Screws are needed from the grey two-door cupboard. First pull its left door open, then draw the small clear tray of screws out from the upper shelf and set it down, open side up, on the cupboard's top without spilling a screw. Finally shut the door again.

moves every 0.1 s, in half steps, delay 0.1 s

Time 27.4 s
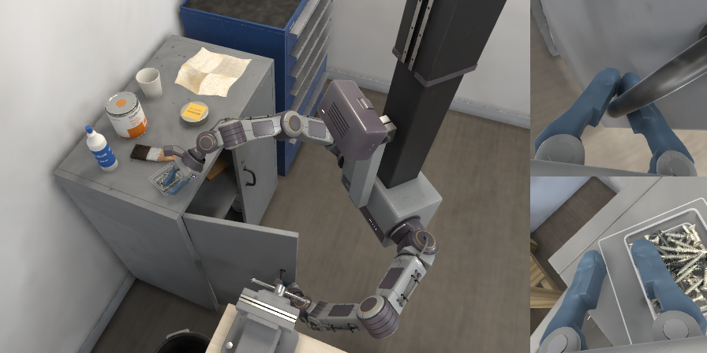C555 R417756416431557455445500584021e504745468 L495851379454559566582500557000e560774327

hold
hold
hold
R502502500500500500510
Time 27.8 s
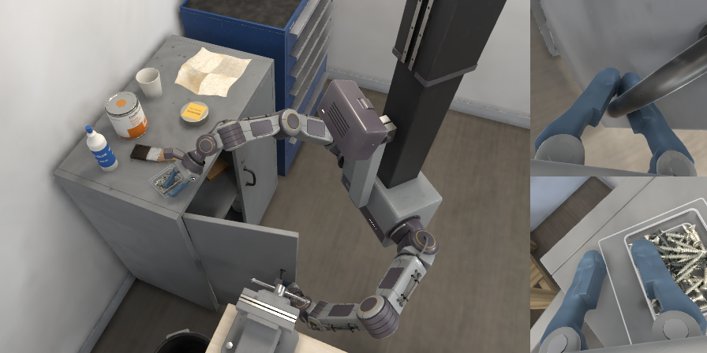C555 R417757416431557455445500584021e504745468 L495851379454559566582500557000e560774327

hold
hold
hold
hold
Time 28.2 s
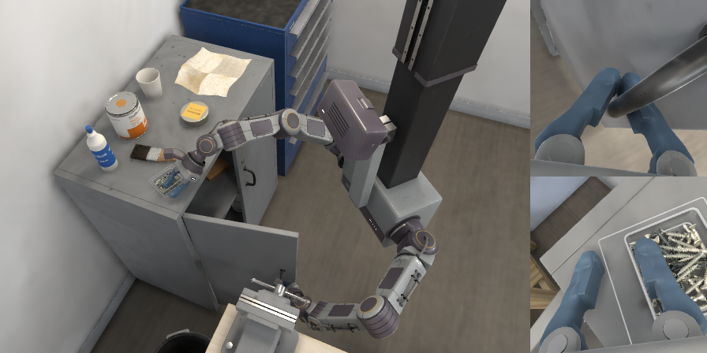C555 R417757416431557455445500584031e504745468 L495851379454559566582500557000e560774327

R500500500
R500498500
R500482500
R504464503
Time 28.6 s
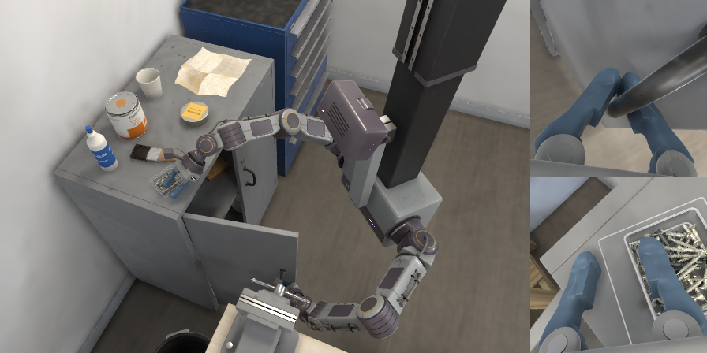C555 R417757416431557455445500584031e504745468 L495851379454559566582500557000e560774327

R524442513
R548430530500500500516
R579438550
R603454565500500500533
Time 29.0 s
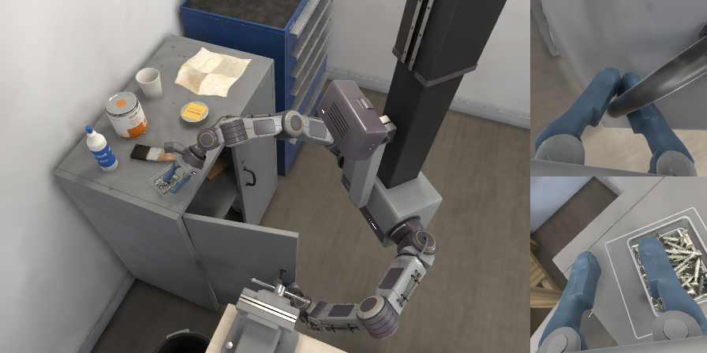C555 R420749419431557455445500584031e507740470 L495851379454559566582500557000e560774327

R616470572e543456660
R618480570500500500534
R598490558
R576496545
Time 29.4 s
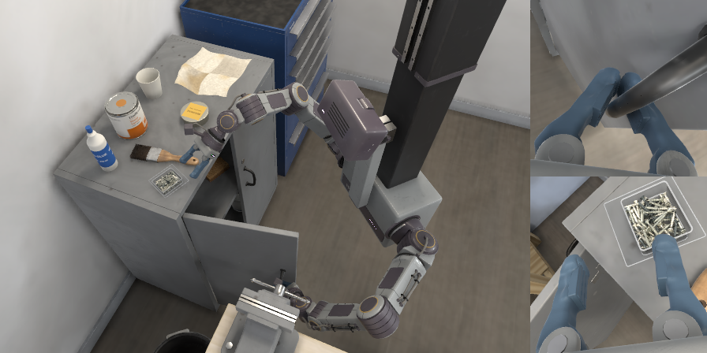C555 R436744429431557455446500584059e513735493 L495851379454559566582500557000e560774327

R548500528
R526500515
hold
hold
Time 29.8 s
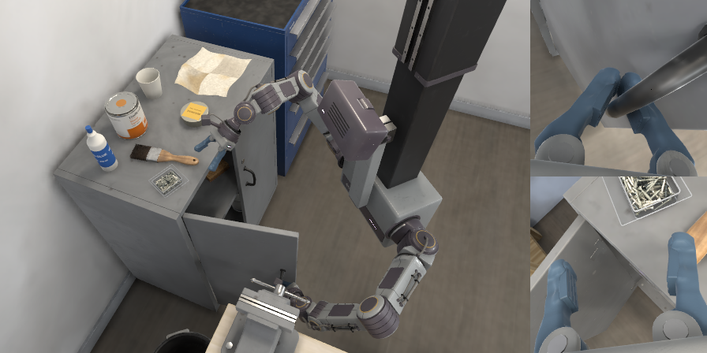C555 R444744434431557455446500584072e515735499 L495851379454559566582500557000e560774327

hold
hold
L503500496 B500500499
L505500489500498500500 B499499496
L507500479500496500500 B498498491
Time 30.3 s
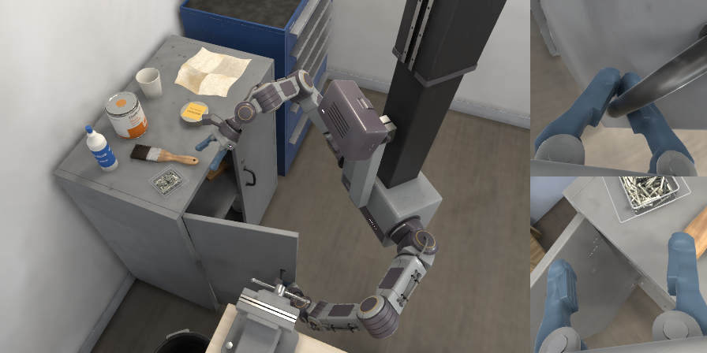C555 R444744435431557455446501584072e516735499 L495851379454559566582500557000e559774327

L510500470500494500500 B497497486
L514500464500492500500 B496496482
L513500458500490500500 B496495480
L514500454500488500500 B496495479
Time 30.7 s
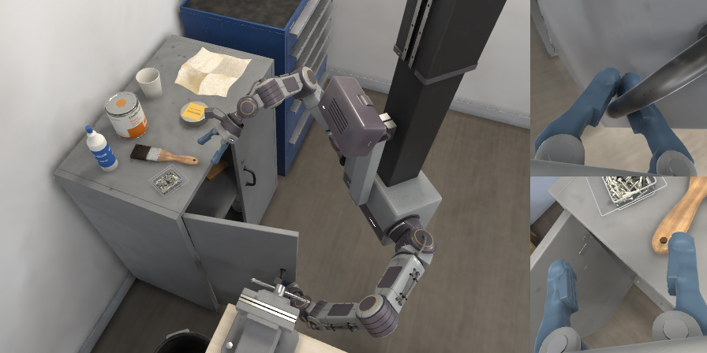C555 R445744443429557458450501586072e520735504 L495851380455559567583500556000e559773328

L514500452500488500500 B496496479
L514500452500490500500 B496496481
L515500456500492500500 B497496484
L512500464500494500500 B498497487
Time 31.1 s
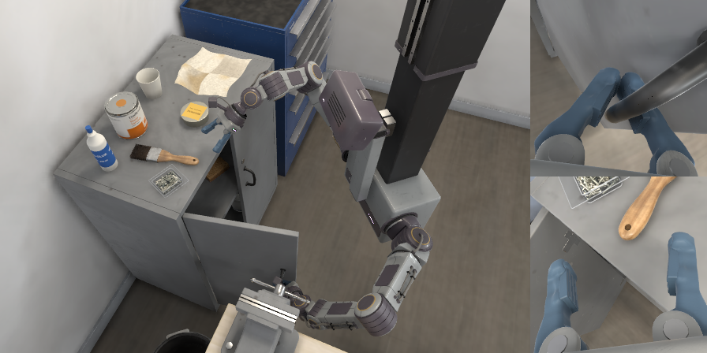C555 R447744453427557462454501589072e524735510 L495851380454559567582499557000e558773329

L505500477500494500500 B498498491
L504500483
hold
hold
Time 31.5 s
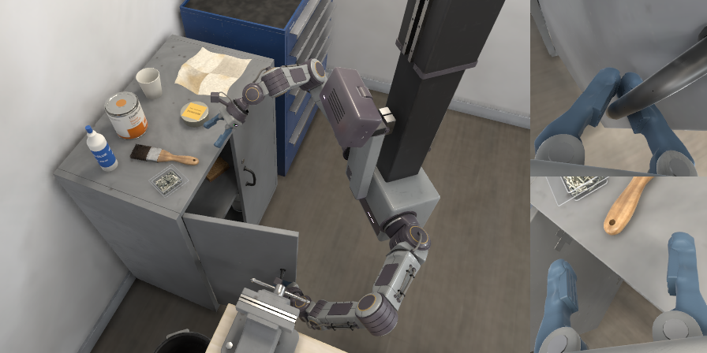C555 R447744456426557464456501590072e526735512 L495851380454559566582499557000e559773329

hold
L502500500
hold
L502500500
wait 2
L510500515
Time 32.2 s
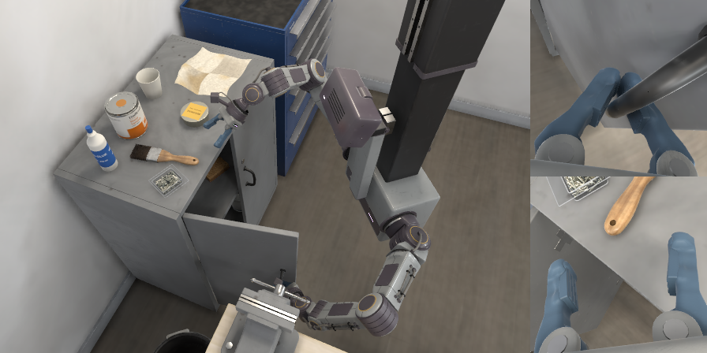C555 R447744456426557464456501590072e526735512 L495851379454559566582499558000e559773328

L517498536500498502500
L525498567502496502500
L529498597502494502500
L528498623504494501500
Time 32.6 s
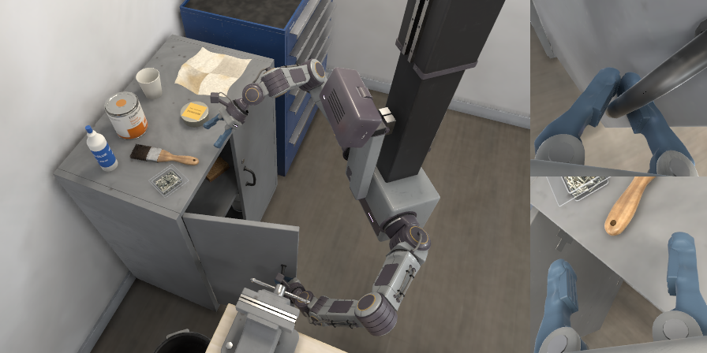C555 R447744456426557464456501590072e526735512 L497851387452558566581500559000e557773329

L522498640504492503500
L511496650504492503500
L502496655504492503500
L490496657504492503500
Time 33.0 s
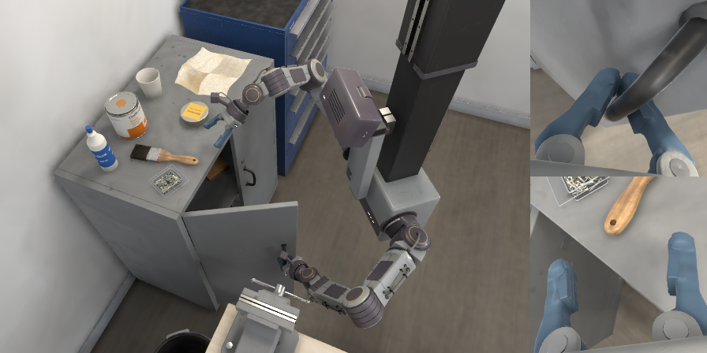C555 R447744456426557464456501590072e526735512 L498851408448556565578500562000e548775337

L478498656504492503500
L465496654504490503500
L453496651504490503500
L440496647506490503500
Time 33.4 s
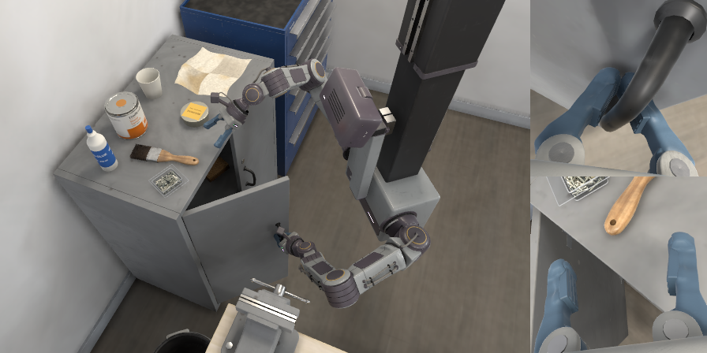C555 R447744456426557464456501590072e526735512 L494851431445554563575500566000e536779352

L429496642506490503500
L419496635504490503500
L410496629504490503500
L404496615504492503500
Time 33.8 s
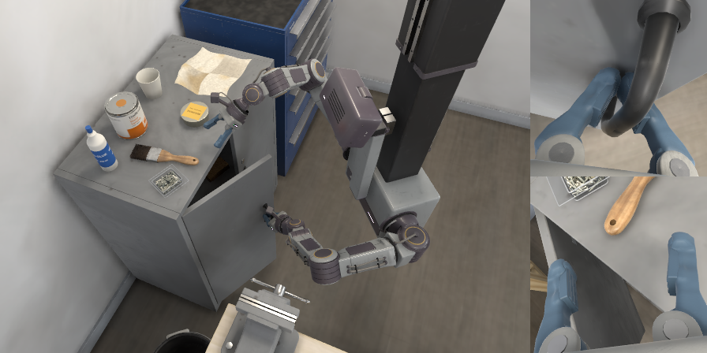C555 R447744456426557464456501590072e526735512 L482851452441552562572500569000e529785371

L404496601504492503500
L414496582504492503500
L426496564
L438498548502494502500
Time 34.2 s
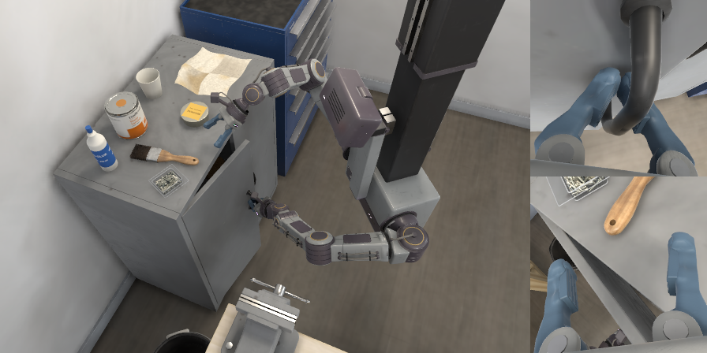C555 R447744456426557464456501590072e526735512 L468850465438550561570500572000e528791387

L448496537
L466496520500496502500
hold
hold
